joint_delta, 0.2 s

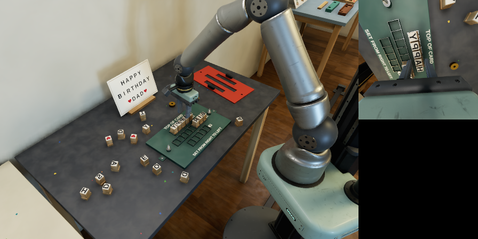R joints 61 30 2 113 -1 37 -81, 282 -400 66, 0 1 -100, 40 -92 -1, 34. Torso joints 486. Base. Camera 594 367 786, -26 -69 -68, -93 36 0

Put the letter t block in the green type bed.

R454568478371518560601500 B500500500
